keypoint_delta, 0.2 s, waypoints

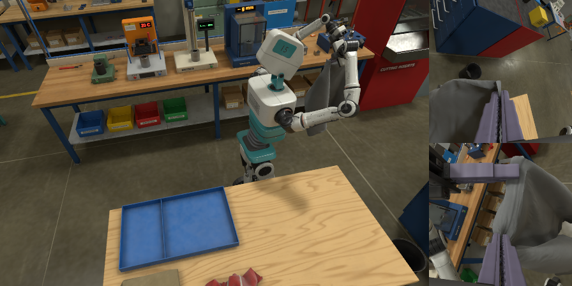R 650 764 1418, 7 67 74, 31 69 -65, 4. L 766 764 1468, 46 61 -64, 6 -74 -67, 4. Base. Camera 1386, -3 70 71, 100 4 0

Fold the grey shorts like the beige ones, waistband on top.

R498499499501503497498496503 L498499499499503504500496498 B517500500
